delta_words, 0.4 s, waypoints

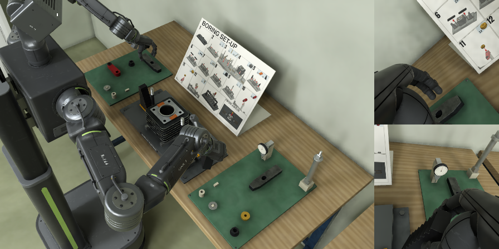R 84 1027 759, -19 91 37, 98 20 3, 24, tips 12 20 104, 19 57 105, 4 57 105, -8 35 47, -18 35 43. L -168 1049 1286, 2 100 -3, -79 -1 -61, 44, tips 13 -11 105, 20 -68 106, 6 -68 105, -8 -34 56, -18 -32 50. Base. Camera 1162, 0 76 65, 100 0 0

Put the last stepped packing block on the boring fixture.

R left 34 up 14 away 49 ccw 22 close 15t505529489i498484494m500487495r500499501l500500500 L down 39 away 78 tipaway 1 tipleft 1 open 1t500501500i500500500m500500500l500500500 B500500500
